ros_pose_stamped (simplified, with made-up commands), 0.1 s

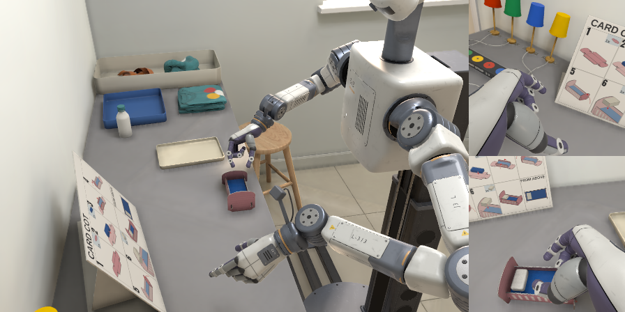R 411 -190 116, 14 69 -71, 98 -20 1, 20, tips 15 22 124, 15 71 125, 6 44 74, -10 40 66, -22 39 60. L 519 262 164, 54 -54 -64, -71 -70 -1, 56, tips 15 2 124, 15 -95 126, 6 -44 74, -10 -40 66, -22 -39 59. Base. Camera 601 970 917, -12 -83 -55, -99 16 -2
right_pose: {position: {x: 0.4113, y: -0.1900, z: 0.1156}, orientation: {x: -0.716, y: -0.587, z: -0.295, w: 0.237}}
right_gripper: {position: 0.0205}
right_thumb: {thumb_x: 0.0154, thumb_y: 0.0220, thumb_z: 0.1243}
right_index: {index_x: 0.0153, index_y: 0.0713, index_z: 0.1253}
right_middle: {middle_x: 0.0065, middle_y: 0.0437, middle_z: 0.0743}
right_ring: {ring_x: -0.0097, ring_y: 0.0403, ring_z: 0.0659}
right_little: {little_x: -0.0216, little_y: 0.0389, little_z: 0.0595}
left_pose: {position: {x: 0.5186, y: 0.2618, z: 0.1638}, orientation: {x: 0.836, y: -0.350, z: 0.391, w: 0.159}}
left_gripper: {position: 0.0562}
left_thumb: {thumb_x: 0.0150, thumb_y: 0.0019, thumb_z: 0.1244}
left_index: {index_x: 0.0152, index_y: -0.0950, index_z: 0.1255}
left_middle: {middle_x: 0.0062, middle_y: -0.0436, middle_z: 0.0741}
left_ring: {ring_x: -0.0099, ring_y: -0.0403, ring_z: 0.0658}
left_little: {little_x: -0.0216, little_y: -0.0390, little_z: 0.0595}
base: {forward: 0.0000, left: 0.0000, turn_left: 0.000}

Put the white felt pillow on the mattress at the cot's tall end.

right_pose: {position: {x: 0.4028, y: -0.2236, z: 0.1301}, orientation: {x: -0.739, y: -0.543, z: -0.322, w: 0.234}}
right_gripper: {position: 0.0204}
right_thumb: {thumb_x: 0.0156, thumb_y: 0.0223, thumb_z: 0.1245}
right_index: {index_x: 0.0152, index_y: 0.0710, index_z: 0.1253}
right_middle: {middle_x: 0.0057, middle_y: 0.0436, middle_z: 0.0744}
right_ring: {ring_x: -0.0098, ring_y: 0.0403, ring_z: 0.0660}
right_little: {little_x: -0.0211, little_y: 0.0390, little_z: 0.0592}
left_pose: {position: {x: 0.5188, y: 0.2620, z: 0.1635}, orientation: {x: 0.837, y: -0.350, z: 0.391, w: 0.159}}
left_gripper: {position: 0.0564}
left_index: {index_x: 0.0152, index_y: -0.0950, index_z: 0.1256}
left_middle: {middle_x: 0.0062, middle_y: -0.0437, middle_z: 0.0736}
left_ring: {ring_x: -0.0099, ring_y: -0.0403, ring_z: 0.0660}
left_little: {little_x: -0.0209, little_y: -0.0392, little_z: 0.0587}
base: {forward: 0.0000, left: 0.0001, turn_left: 0.000}
